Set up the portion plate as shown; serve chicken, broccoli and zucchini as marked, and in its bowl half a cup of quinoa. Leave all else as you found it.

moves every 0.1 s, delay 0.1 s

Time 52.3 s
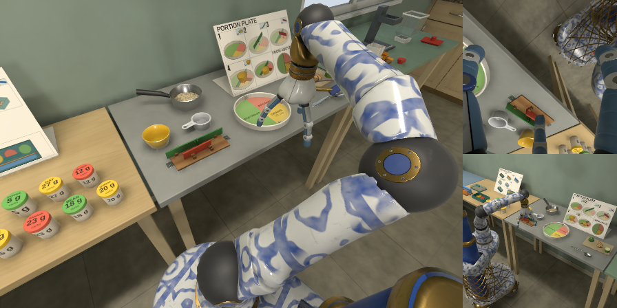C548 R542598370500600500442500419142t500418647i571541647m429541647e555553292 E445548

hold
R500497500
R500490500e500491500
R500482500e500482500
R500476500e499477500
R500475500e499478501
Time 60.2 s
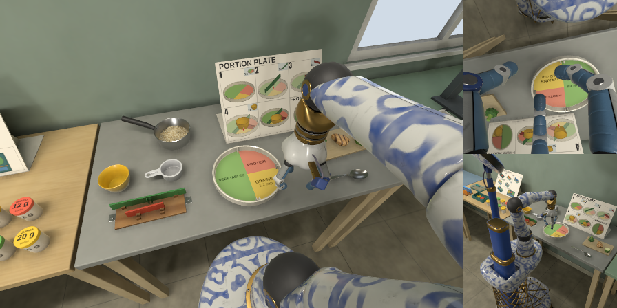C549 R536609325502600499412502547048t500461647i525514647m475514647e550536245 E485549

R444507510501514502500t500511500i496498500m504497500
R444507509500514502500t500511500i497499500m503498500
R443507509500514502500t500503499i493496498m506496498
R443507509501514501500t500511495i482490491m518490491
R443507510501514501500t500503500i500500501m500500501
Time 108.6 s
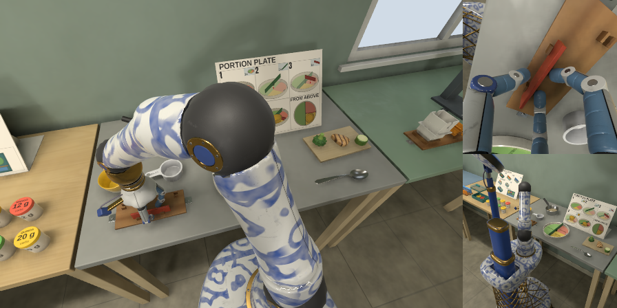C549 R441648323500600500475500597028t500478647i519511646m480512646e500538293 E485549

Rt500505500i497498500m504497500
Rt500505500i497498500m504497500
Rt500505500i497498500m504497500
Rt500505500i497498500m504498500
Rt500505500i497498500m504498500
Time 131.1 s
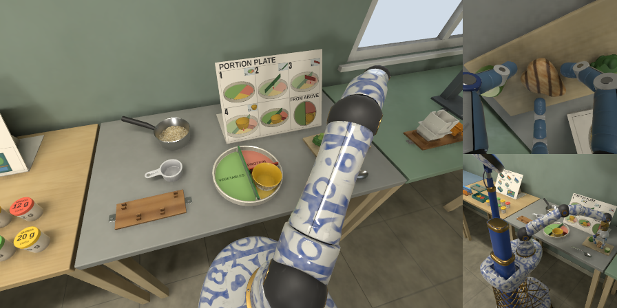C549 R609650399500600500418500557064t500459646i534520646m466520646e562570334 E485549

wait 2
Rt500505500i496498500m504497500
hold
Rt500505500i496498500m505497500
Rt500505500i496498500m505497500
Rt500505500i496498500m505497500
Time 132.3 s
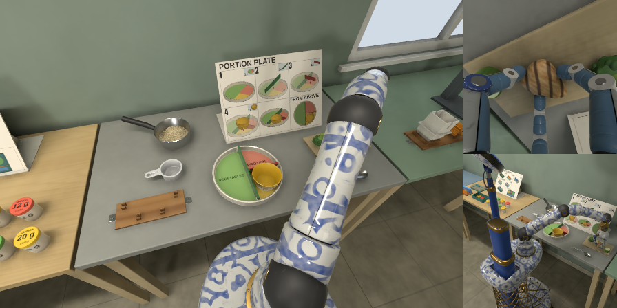C549 R609650399501600500418500557045t500470647i528516647m475514647e562570334 E485549

Rt500507497i490494496m510495495
Rt500509497i489493496m511494495
R500495500
R500485500
R498474499501498500500
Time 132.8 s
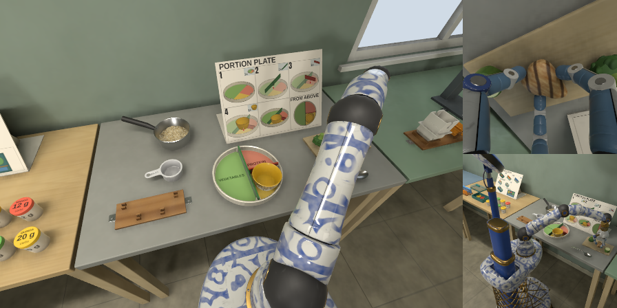C549 R609649399500600500418500557042t500471646i527516646m476514646e562570334 E485549

R495466498501497500500
R487465496500496500500e488484494
R478470494499494500500
R467478491499493500500
R458488488500492500500
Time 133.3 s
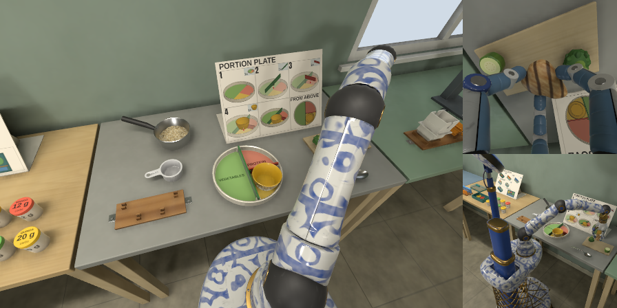C549 R602633397501600500414500550042t500471646i527516646m476514646e557562330 E485549

R451495486500491501500
R448498486499490501500
R448499486499490501500
R447500486499490500500i489494496
R447500486500491500500m509494496
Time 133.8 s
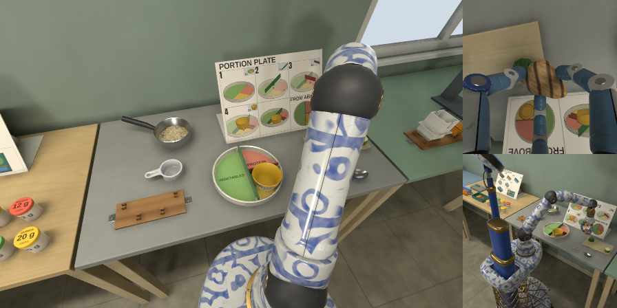C549 R576631390500600501406500535042t500471646i527516646m476514646e543547319 E485549

R448499486500491501500
R448499486499491501500
R448500486499490501500
R447500486499490501500
R448499486500491501500
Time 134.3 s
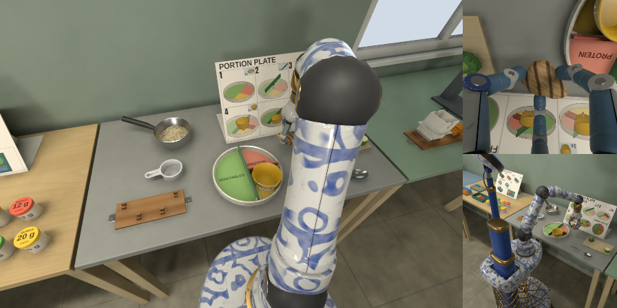C549 R548631382500600501402500518042t500471646i526516646m476514646e533539308 E485549

R452501487500491500500
R457504488499492500500
R466510491499493501500
R477517494500494501500
R487521497500496501500
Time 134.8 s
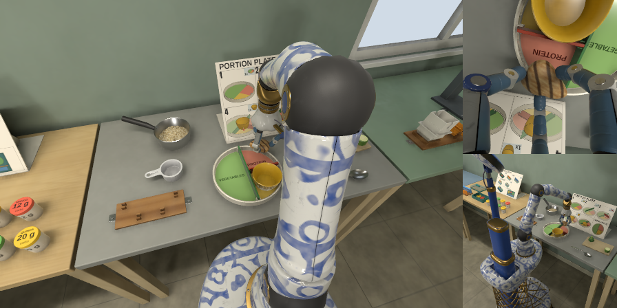C549 R526634376500600501400500503042t500471646i526516646m476514646e528536302 E485549

R495521499
R499515500500499500500
R500506500m508494497
hold
hold
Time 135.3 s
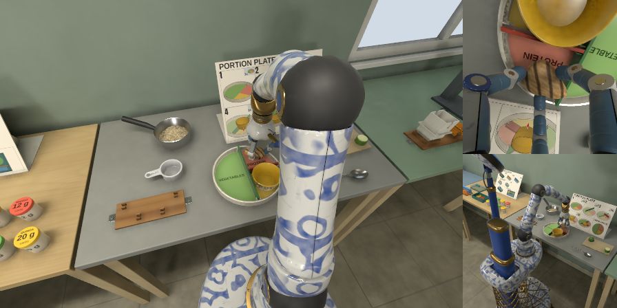C549 R524641376500600501400500500042t500471646i526516646m476513646e527537305 E485549

hold
R500507500
R499514500
R499518500
R500517500
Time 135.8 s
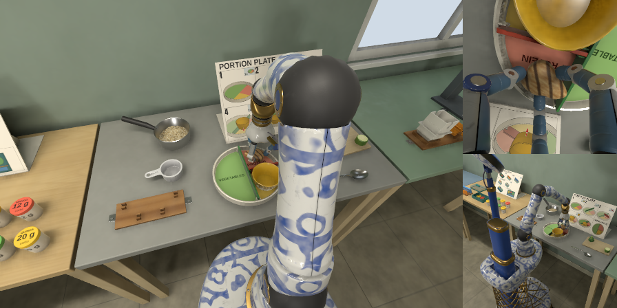C549 R523645376500600501400500500042t500471646i526516646m476513646e526538306 E485549

R500515500
R500512500
R500506500
hold
hold
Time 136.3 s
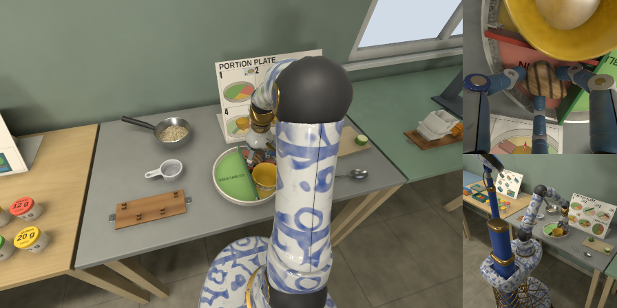C549 R523651376500600501400500500042t500471646i526516646m476513646e526540310 E485549

R500502500t500506498i493495498m507496498
Rt500502499i498498499m502499499
Rt500499500i501500500m499500500
R500500500t500499500i501501500m499500500
R500491500t500498500i501501500m498501500
R501481500t500498500i502501500m498501500
R503470500500502500500t500494500i505503500m494504500
R507463502499506500500t500492500i506503500m493505500
R515462506499510500500m494504500
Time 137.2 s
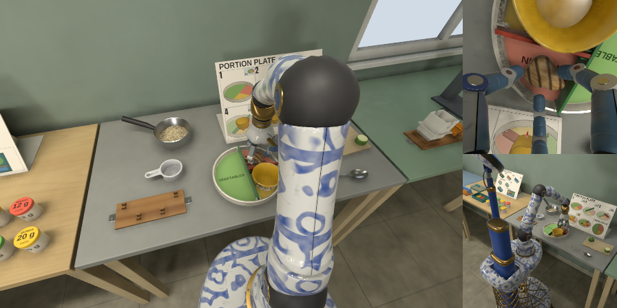C549 R524642376500600501400500502053t500465646i531519646m470516646e527537304 E485549

R525468509500512500500m496503500
R535478513500515500500
R542487515500518500500
R547494517499519500500
R549498517500519500500i501500501
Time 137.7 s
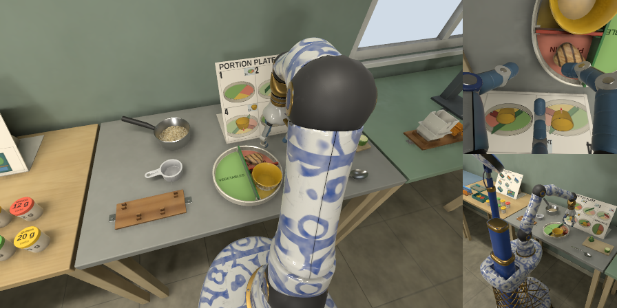C549 R538629381500600500403500526063t500461646i534520646m466520646e530538305 E485549

R549500517500518500500e509512521
R548500516500519500500
R548500517500519499500
R549500517501518499500
R546500516501517499500
